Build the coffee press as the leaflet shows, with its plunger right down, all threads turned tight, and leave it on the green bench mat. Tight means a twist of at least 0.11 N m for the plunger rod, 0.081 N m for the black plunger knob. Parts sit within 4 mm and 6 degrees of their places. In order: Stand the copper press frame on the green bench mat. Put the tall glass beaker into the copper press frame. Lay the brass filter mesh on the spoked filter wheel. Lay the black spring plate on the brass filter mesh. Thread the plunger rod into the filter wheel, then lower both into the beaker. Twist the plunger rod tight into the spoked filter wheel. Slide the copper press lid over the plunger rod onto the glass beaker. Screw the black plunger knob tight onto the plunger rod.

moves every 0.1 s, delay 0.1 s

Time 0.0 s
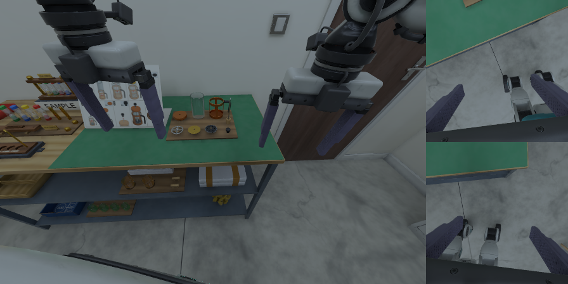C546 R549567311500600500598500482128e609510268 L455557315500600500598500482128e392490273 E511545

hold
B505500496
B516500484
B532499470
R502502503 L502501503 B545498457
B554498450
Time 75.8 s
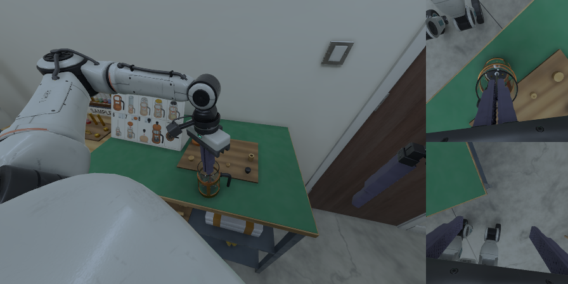C541 R584568274500600500574500433128e613511206 L497597327501600501440500580005e422524336 E542540

L499506500500552501500e501502501
L499506500500532501500e501500501
L499506500500512501500e502501501
Le501500500
hold
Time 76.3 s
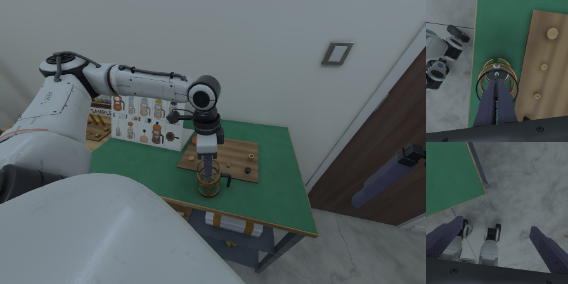C541 R584568274500600500574500433128e613511206 L497597327501600500496500600004e423525337 E542540

hold
L499503500500500501510
L499500500500500501516
hold
hold
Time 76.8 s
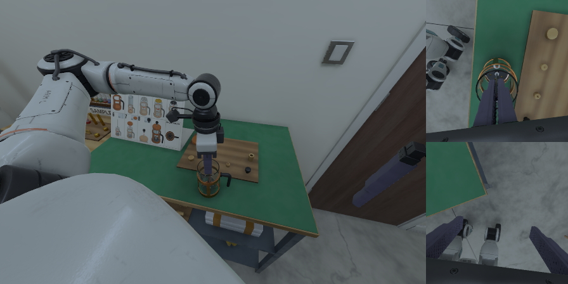C541 R584568274500600500574500433128e613511205 L497597327500600500496500600006e422525336 E542540

L500500500
hold
hold
L500493500
L500485500500498500500
L500477500500487500500
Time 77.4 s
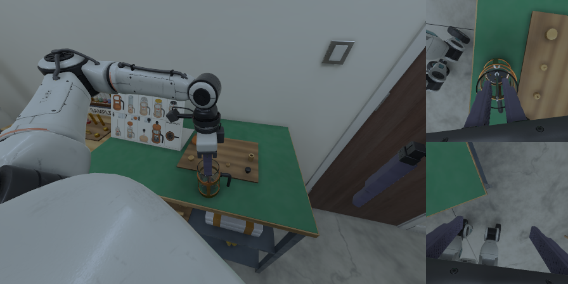C541 R584568274500600500574500433128e613511205 L497596327500600500496500600020e423524336 E542540

L500470500500475500500
L500465500500463500500
L500463501500454500500e501484496
L500463503500450500500e500481495
L499464505500450500500
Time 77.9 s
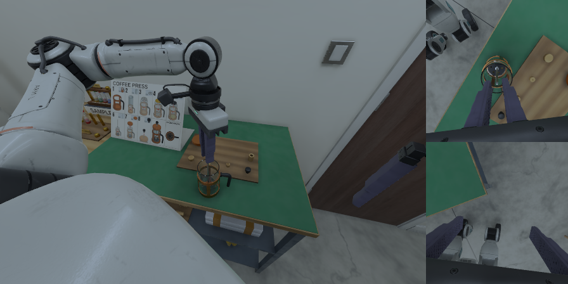C541 R584568274500600500574500433128e613511205 L497579327500600500446500584020e422519335 E542540

L498469509500450500500
L497475514500450500508
L497484518500450501500e500492497
L496493522500450501518e498494497
L495504526500450500500e496500498
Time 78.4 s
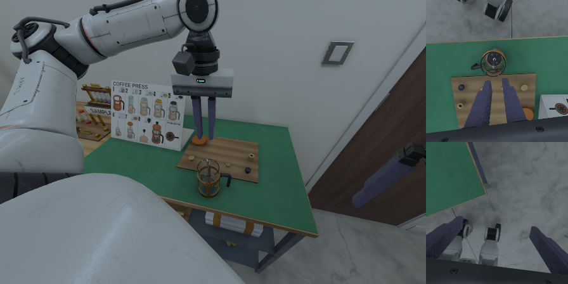C541 R584568274500600500574500433128e613511205 L496564333500600500400500504021e423513332 E542540

L494513530500450500508e495505500
L493519531500450500500e496507501
L493523529500450500507e496508501
L494524528501450500500e497508501
L495525528501450501507e499507502
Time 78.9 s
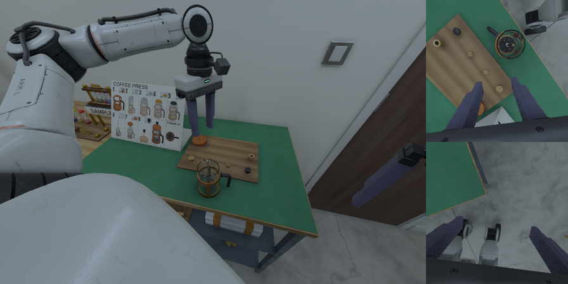C541 R584568274500600500574500433128e613511205 L493571349500600499439499421054e420515332 E542540

L495526528500450500500e501507503
L495526528501450500507e501511504
L494525527501450500500
L494525527500450500507
L495525527500450500500
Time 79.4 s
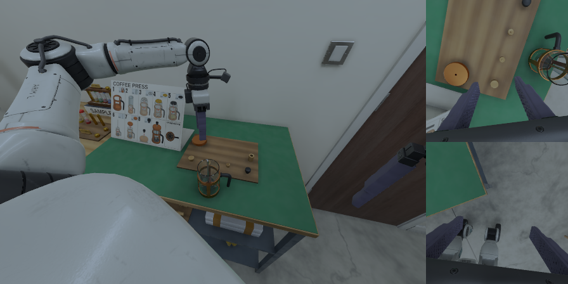C541 R584568274500600500574500433128e613511205 L489585364500600499530499405068e421520334 E542540

L495525527501450500508
L495525528501450500500
L494525528501450500507
L494525527500450500500e509511506
L495525526500451500505e510513506
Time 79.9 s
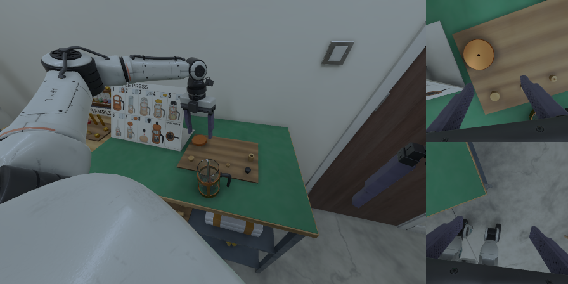C541 R584568274500600500574500433128e613511205 L486599379500600500595500469090e425524337 E542540

L496523525501451500500
L496519522501451500500
L497514516501458500500
L497510511501468500504
L499507507501483500500
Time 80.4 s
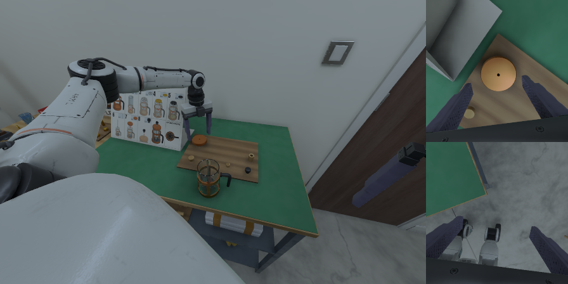C541 R584568274500600500574500433128e613511205 L484610392500600500583500556095e431529340 E542540

L499504505
L500502502500500500500
L500501501
hold
hold
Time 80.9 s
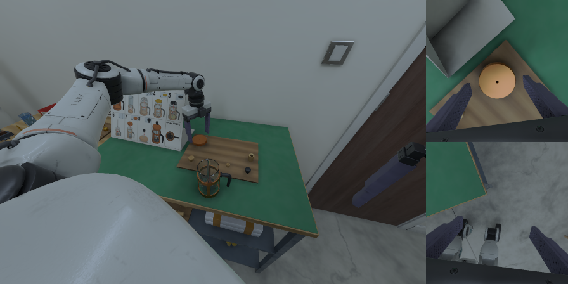C541 R584568274500600500574500433128e613511205 L483612394500600500574500568099e432530341 E542540

L500507500500500500497
L500515500e503502501
L500517500e503502501
L501513500500500499497
L500509500
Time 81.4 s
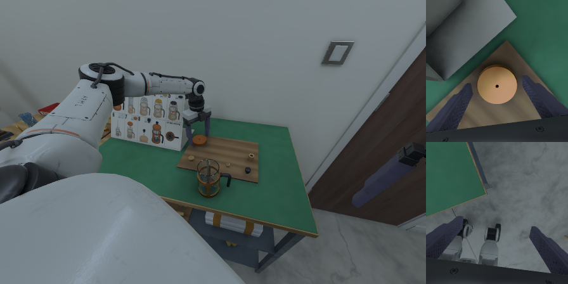C541 R584568274500600500574500433128e613511205 L483618394500600500574500568092e433531341 E542540

L500506500
hold
L500501500
hold
hold
L500500500500500501493
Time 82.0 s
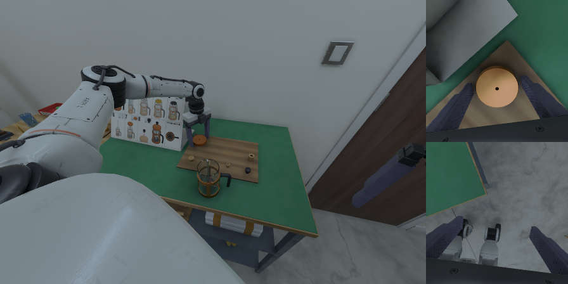C541 R584568274500600500574500433128e613511205 L483621394501600500574500568092e434532341 E542540

hold
hold
hold
L500500500500500499493
hold
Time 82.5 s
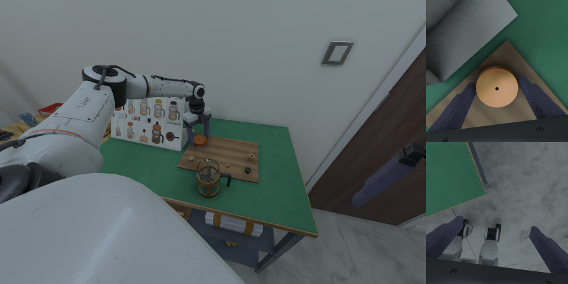C541 R584568274500600500574500433128e613511205 L483621394500600500574500568078e434532341 E542540

L500500500500500500493
hold
L500498500
L500489499
L500478498500500500493
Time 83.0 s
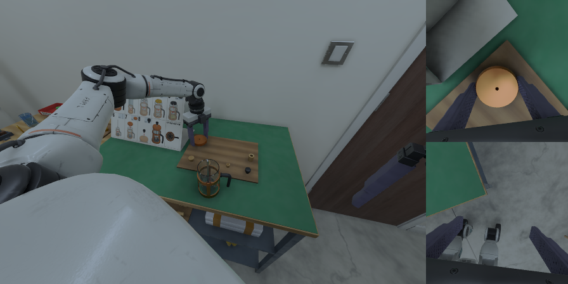C541 R584568274500600500574500433128e613511205 L483620394500600500574500568076e434532341 E542540

L501465493500500500504
L502457486
L503459475e483485492
L504467464e481488491
L505474457e481493491
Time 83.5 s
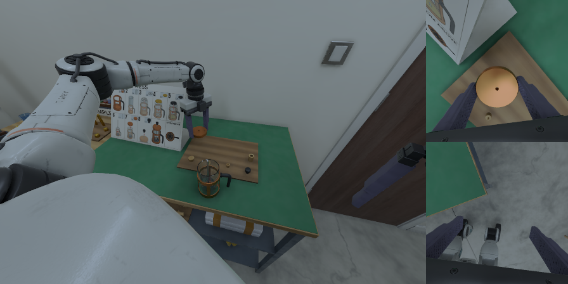C541 R584568274500600500574500433128e613511205 L484601385500600501574499568076e427527338 E542540

L505479454
L506481453
L506481452499500500500
L506481452
L506481452
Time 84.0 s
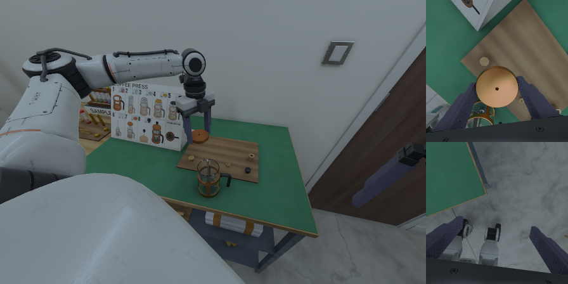C541 R584568274500600500574500433128e613511205 L488588360500600501574499568076e418525334 E542540

L506482453
L505483455e499491497
L504486463
L504489472
L503493482
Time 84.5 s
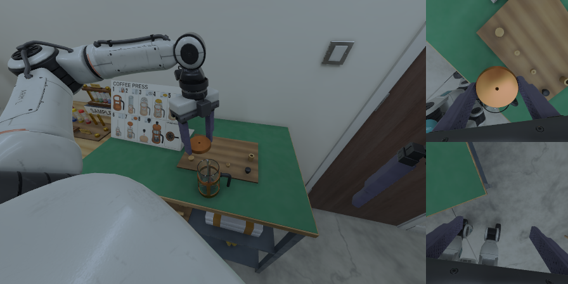C541 R584568274500600500574500433128e613511206 L490579338500600501574499568076e415522332 E542540

L502496490
L501499495
hold
hold
hold
L504501496503500503500
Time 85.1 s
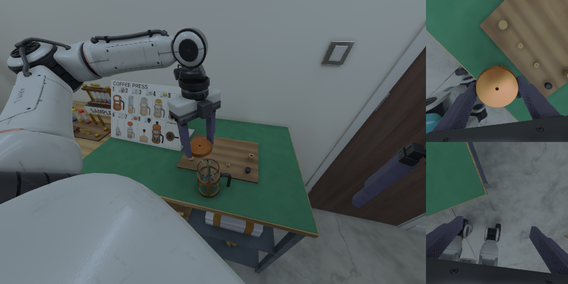C541 R584568274500600500574500433128e613511205 L491578334500600500574500568076e416520332 E542540

L509502491507500506500
L512504488510500508500
L511506488510500508500
L508507490508500507500
L506508493505500505500
